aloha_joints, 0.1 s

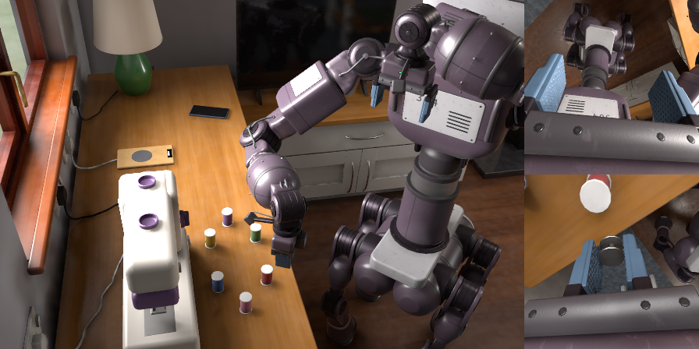R joints 46 41 -37 101 -126 101 -59, 594 -195 848, 0 0 -100, -95 -31 0, 26. L joints 121 44 -62 106 -61 101 -86, 459 -22 1290, 0 0 -100, 0 -100 0, 94. Torso joints 211. Camera 1428 268 1862, -66 -43 -62, -56 83 2
[2.105, 0.763, -1.083, 1.847, -1.069, 1.767, -1.493, 1.00, 0.811, 0.721, -0.645, 1.759, -2.200, 1.757, -1.030, 0.28, 0.211]

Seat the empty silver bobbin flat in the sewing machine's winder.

[2.102, 0.763, -1.084, 1.847, -1.070, 1.766, -1.495, 1.00, 0.910, 0.846, -0.675, 1.778, -2.039, 1.754, -1.011, 0.23, 0.212]
